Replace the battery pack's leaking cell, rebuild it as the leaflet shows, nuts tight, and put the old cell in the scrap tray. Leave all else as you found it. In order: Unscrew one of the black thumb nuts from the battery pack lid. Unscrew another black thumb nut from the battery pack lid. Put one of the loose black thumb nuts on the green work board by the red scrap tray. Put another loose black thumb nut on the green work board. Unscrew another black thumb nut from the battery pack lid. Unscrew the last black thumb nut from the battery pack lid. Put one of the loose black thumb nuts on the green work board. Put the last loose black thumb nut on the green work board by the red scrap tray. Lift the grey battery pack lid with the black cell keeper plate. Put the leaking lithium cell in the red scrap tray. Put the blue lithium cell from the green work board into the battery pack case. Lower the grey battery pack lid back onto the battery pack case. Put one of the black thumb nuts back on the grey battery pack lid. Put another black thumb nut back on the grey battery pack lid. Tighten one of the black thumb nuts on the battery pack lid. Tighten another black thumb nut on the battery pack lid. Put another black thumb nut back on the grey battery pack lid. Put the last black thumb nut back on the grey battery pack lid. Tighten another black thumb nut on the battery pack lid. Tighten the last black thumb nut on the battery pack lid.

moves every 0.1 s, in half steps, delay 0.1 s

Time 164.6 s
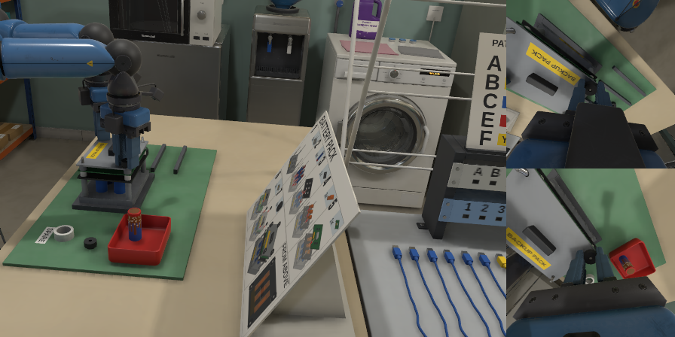C526 R440627501500600501589500455036e363560480 L417627536500600500456500590033e343570567

hold
hold
R500496500 L500494500
R499474498 L501472504
R497454491500496500500 L504454511500494500500
R489466460500468500500 L515468539500458500500
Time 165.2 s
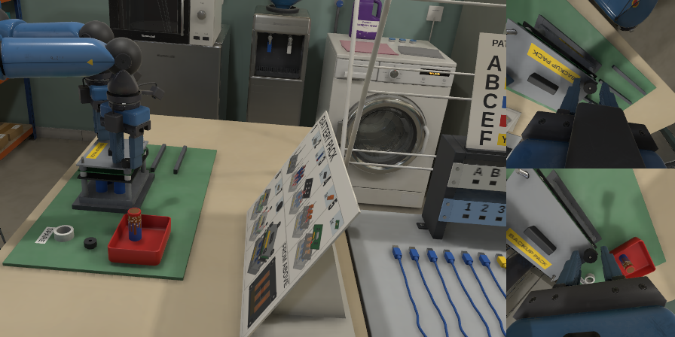C526 R440625501500600501589500454038e363560480 L417624537500600500456500590038e343570567

R480492429500440500500 L529492568500420500500
R476508415500428500500 L536506583500402500500
R477510413498426501500 L537510585500400500500
R479512412498426501500 L535512585500400500500
R479518416500426500500 L534514584500400500500
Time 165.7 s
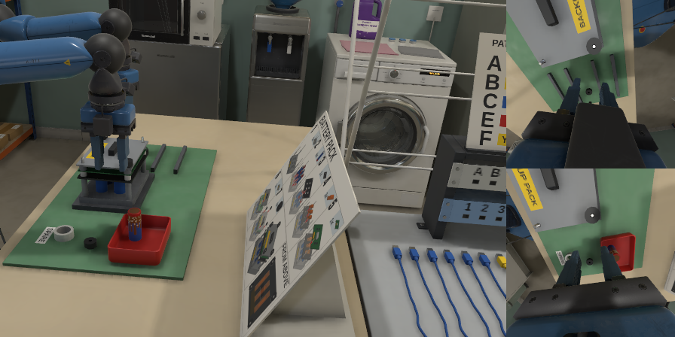C526 R435622480500600500599500511038e354565471 L426622556500600499405500532038e348569572

R479532423500424500500 L532526578502400499500
R482546432498424501500 L527542569503400501500
R486562450498426501500 L521560550500400500500
R492568471500426500500 L512568530500400500500
R498556488500426500500 L505560515502400499500
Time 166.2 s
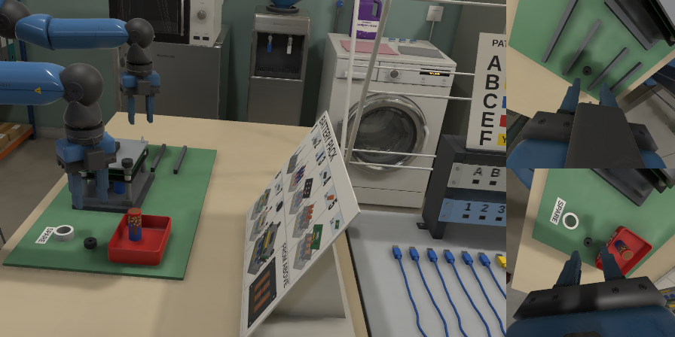C526 R430634462499600501568500573038e351567466 L433634574500600499420499441038e354567576

R501538496497426499500 L501542504502400499500
R499522498497424499500 L499526498500400500500
R498512501500430500500 L499514498500406500500
R499506503500458500500 L498506501500442500500
R498504501500486500500 L500504500499480498500
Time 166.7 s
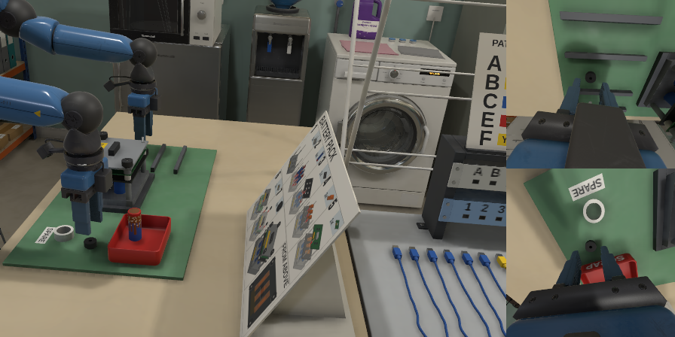C526 R430642461499600500512500599038e352566466 L434642575499600500491500400038e356567576

hold
hold
R500500500
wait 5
R500498500
hold
hold
hold
